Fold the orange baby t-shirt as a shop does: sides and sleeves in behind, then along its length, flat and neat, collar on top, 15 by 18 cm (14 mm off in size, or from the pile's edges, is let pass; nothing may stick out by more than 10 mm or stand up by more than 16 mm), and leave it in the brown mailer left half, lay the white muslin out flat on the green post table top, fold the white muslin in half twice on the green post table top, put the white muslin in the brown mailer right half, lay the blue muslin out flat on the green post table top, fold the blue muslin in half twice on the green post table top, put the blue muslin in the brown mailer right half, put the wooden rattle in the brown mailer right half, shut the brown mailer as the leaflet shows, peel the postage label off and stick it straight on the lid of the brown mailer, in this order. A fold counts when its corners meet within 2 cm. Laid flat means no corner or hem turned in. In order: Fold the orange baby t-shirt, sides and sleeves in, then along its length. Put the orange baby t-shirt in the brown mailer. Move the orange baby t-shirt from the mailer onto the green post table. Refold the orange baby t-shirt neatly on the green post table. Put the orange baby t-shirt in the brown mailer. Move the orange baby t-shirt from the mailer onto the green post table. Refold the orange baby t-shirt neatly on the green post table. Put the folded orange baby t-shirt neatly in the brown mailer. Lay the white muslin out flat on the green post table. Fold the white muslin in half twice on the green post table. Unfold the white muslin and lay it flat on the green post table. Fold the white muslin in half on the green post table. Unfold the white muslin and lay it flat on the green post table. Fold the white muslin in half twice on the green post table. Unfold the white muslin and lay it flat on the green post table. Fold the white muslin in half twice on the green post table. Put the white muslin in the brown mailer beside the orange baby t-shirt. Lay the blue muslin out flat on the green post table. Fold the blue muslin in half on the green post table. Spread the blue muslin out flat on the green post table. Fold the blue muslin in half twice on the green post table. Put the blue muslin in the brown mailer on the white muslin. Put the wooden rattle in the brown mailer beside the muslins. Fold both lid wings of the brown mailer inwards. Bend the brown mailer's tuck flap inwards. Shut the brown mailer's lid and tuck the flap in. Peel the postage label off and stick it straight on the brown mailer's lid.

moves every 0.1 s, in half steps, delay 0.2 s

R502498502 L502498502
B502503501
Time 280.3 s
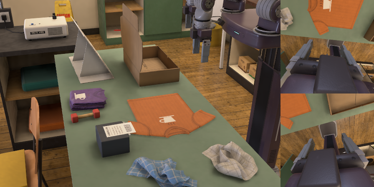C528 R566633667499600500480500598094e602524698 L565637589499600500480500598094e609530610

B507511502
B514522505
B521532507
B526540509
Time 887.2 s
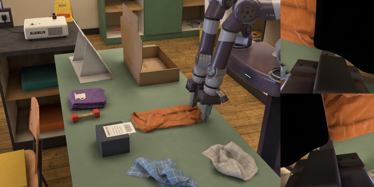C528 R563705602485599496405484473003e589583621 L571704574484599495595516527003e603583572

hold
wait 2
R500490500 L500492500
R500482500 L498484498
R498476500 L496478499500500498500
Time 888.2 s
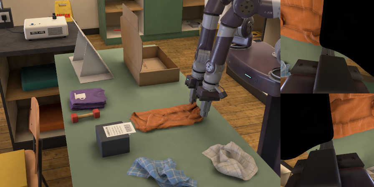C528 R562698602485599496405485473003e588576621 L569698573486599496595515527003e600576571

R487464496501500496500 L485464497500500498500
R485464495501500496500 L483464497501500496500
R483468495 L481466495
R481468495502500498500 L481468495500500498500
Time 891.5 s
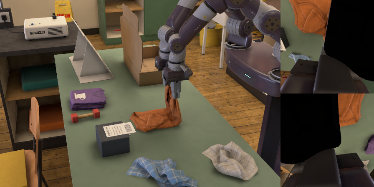C528 R530671593501600501404501472003e573567621 L538671564501600500596499527003e588567563

R489494496 L487494496
R487494496 L489494496
R489496498 L491496498
R494496499 L494496499
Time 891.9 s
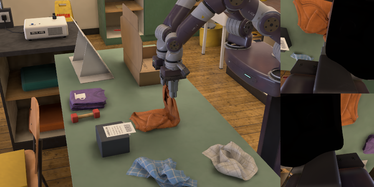C528 R527670592501600501404501472003e572568620 L535670564501600500596499527003e587568563

hold
L502498500
hold
R502498500
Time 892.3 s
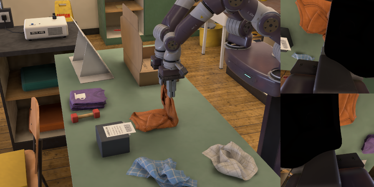C528 R526670592501600501404501472003e572569620 L534669563501600500596499527003e587569563

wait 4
R496502499 L493502497
R485506497 L485506495
R477510494 L478510494
R472512491 L470512491
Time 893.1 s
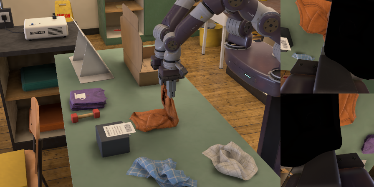C528 R525670592501600501404501472003e570570620 L532670563501600500596499527003e585570562

R468514490 L466512490
R464516491 L466514490
R466518490 L468520490
R470522489 L470524491
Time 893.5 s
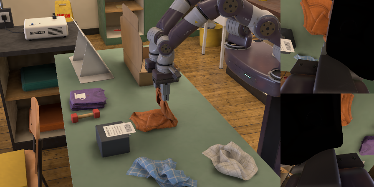C528 R518673590501600501404502472003e565577618 L525673561501600500596499527003e580577561

R472526491 L472526491
R472528493 L472528491
R474532493 L474532491
R476536492 L478536492
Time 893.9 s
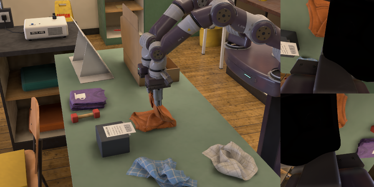C528 R511679588501600501404501472003e560586616 L518679559501600500596499527003e575586560

R480536494 L480536494
R483536495 L483536495
R485538495 L485538497
R487538496 L487538496
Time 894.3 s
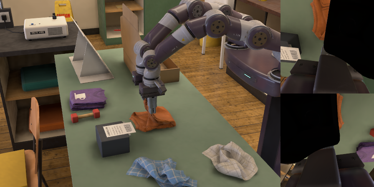C528 R505687586501600501404501472003e556596615 L512687557501600500596499527003e571596559

R489536498 L489536496
R491532498 L491532498
R495526497 L495524497
R498518498 L498518498
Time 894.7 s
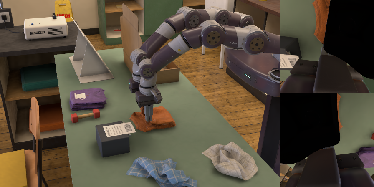C528 R502696585501600501404501472003e554605614 L509696556501600500596499527003e569605559

R500508500
L500500500
hold
hold
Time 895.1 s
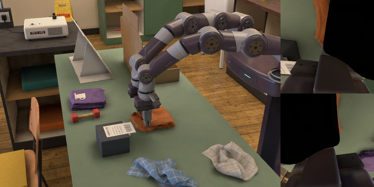C528 R501700585501600501404501472003e553608614 L508699556501600500596499527003e568608558

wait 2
R504500501 L505500503
R507500503 L505502503
R507500505 L505502503
R507502505 L507502503
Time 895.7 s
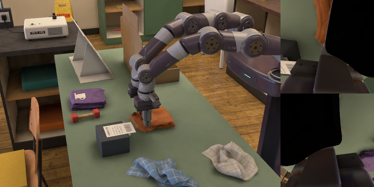C528 R501700585501600501404501472003e554608614 L508699556501600500596499527003e568608559

R507502503 L507502505
R505502503500500500510 L505502503500500500509
R502500502498500502509 L500500500501500504500
R498498500497500507508 L496498499499500506513
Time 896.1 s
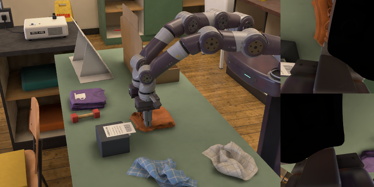C528 R502701585501600501404501472006e554607614 L509700556501600499596499528003e568608559

R496496499 L496496499497500507500
R493496497499500504509 L496496499499500504510
R491496498499500504500 L493496497498500502500
R491496498499500504510 L491498498499500504509
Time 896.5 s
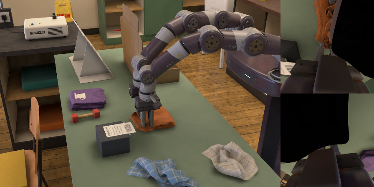C528 R501701585498600500404498472030e554606614 L508700556497600499596503528031e568607559

R491496498 L491498498
R491498498499500504500 L491496498499500504500
R489496498499500506500 L489494496497500507500
R485494497498500509500 L485492497497500507500
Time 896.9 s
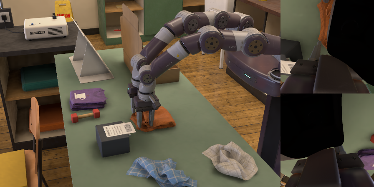C528 R498700584495600499404495472040e554607614 L505700555495600498596505528040e568608559

R483492495498500509500 L483490497498500509500
R483486495498500509500 L485488497498500511500
R489476496498500509500 L489476496
R496466499 L495466497499500504500
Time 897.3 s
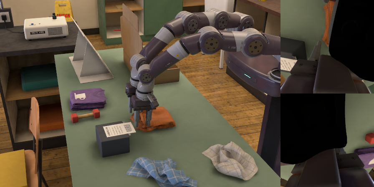C528 R495699583489599497404489473040e554607614 L502699555489599496596511527040e568607559

R500462500 L502464500
R504464501 L504464501500500500500
R511466504500500498500 L509466502
R515468505501500496500 L515468505501500496500
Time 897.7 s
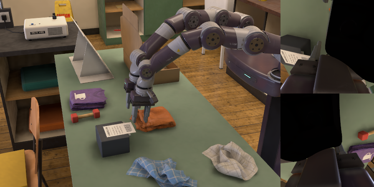C528 R493692583486599496405486473040e555601615 L500692554486599496595514527040e569601559

R519468505 L520468506
R522468506501500496500 L522468506501500496500
R522472506 L522472506
R520474506502500498500 L520474506499500496500
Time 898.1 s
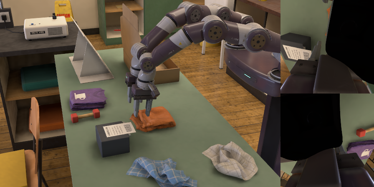C528 R496686584488599497405488473040e557594616 L503685555488599496595512527040e572594559

R515480505502500498500 L515478505
R511484502 L511484502502500498500
R506492501500500498500 L506492501
hold
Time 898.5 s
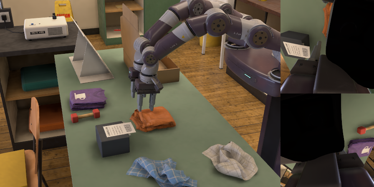C528 R500681585490599498404490473040e559589616 L507680556490599496596510527040e573590560

R502498502
hold
hold
hold
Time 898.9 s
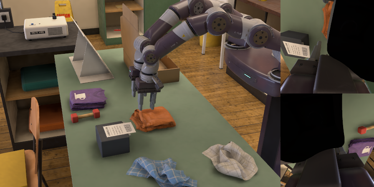C528 R500680585491600498404490473040e559589616 L507680556491600497596509527040e573590560

hold
L504498501
hold
L502496502
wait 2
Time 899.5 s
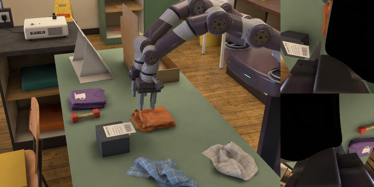C528 R500680585491600497404490473040e559589616 L507680556491600497596509527040e573590560

R509526502503500493500 L510528500501500496500
R517556503504500489500 L518556501502500489500
R519568505504500487500 L519568503504500487500
R517564505504500489500 L519564503504500489500
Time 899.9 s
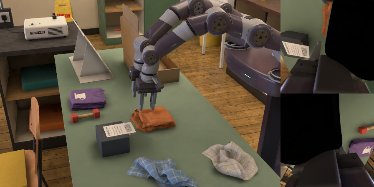C528 R501684585494600499404494473040e557594615 L509684556494600498596507527040e572594559

R513552504501500494500 L514550501503500493500
R506538501500500498500 L506538501
R502528502 L504528501
R502522502 L504522499
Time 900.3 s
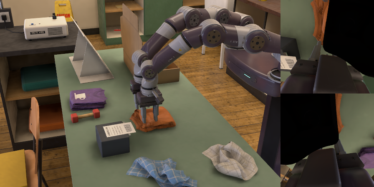C528 R504698586501600501404501472040e554604614 L511697556501600500596499528040e569603559

R502514502 L502514500
R502506500 L502508502
hold
R502496502 L502496500
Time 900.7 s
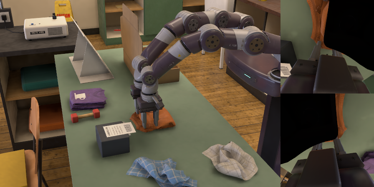C528 R504702586501600501404501472040e554607614 L511702556501600500596499528040e569606559

R502478502 L502480500
R504462501 L504462501
R523464506 L524464508
R543474512 L543474512
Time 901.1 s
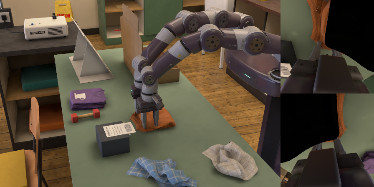C528 R504699586501600501404501472040e555603614 L511699556501600500596499528040e569603559

R552480515 L552480515
R550486515 L550486515
R530510511 L530510509
R511534504 L511532502
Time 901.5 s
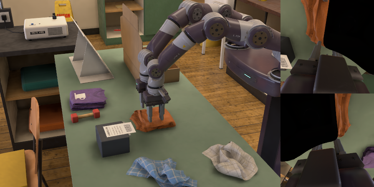C528 R513694588500600500404500472040e559592615 L520694559500600500596500528040e573591560

R500538500 L500538500
R500532500 L500532500
R504518501 L502518500
R504508501 L506508501
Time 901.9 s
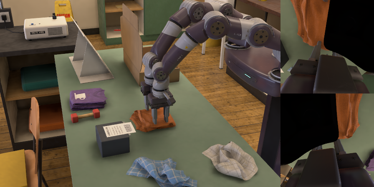C528 R515701589501600501404501472040e558596614 L522701560501600500596499528040e572596561

L504502501
R500496500 L502496500
R500474500 L500476500
R504452501 L504454501
